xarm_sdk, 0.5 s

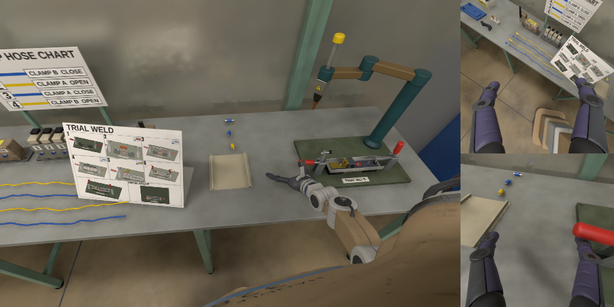R 424 -470 918, 83 -16 -53, -19 -98 0, 126, tips 0 -74 146, 0 74 147. L 326 445 1421, 68 0 -73, 20 -96 18, 126, tips 0 75 146, 0 -74 147. Base. Head -28 50. Camera 81 -35 1627, 57 -30 -77, -47 -88 0
right.set_servo_cartesian([424.0, -469.7, 917.6, -179.9, -58.2, -11.3])
right.set_gripper_position(850)
right.move_thumb(0.0, -74.3, 145.8)
right.move_index(0.0, 74.3, 146.9)
left.set_servo_cartesian([325.9, 444.9, 1420.7, 166.6, -41.0, 20.4])
left.set_gripper_position(850)
left.move_thumb(0.0, 74.6, 146.0)
left.move_index(0.0, -74.1, 146.5)
base.move(0.0, 0.0, 0.0)
head.move(-28.0, 49.9)

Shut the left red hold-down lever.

right.set_servo_cartesian([417.9, -493.2, 983.6, -179.9, -57.9, -11.4])
right.move_thumb(0.0, -74.6, 146.2)
left.set_servo_cartesian([325.0, 445.7, 1420.6, 166.6, -41.1, 20.4])
base.move(0.0, 0.2, 0.0)
head.move(-27.9, 49.9)
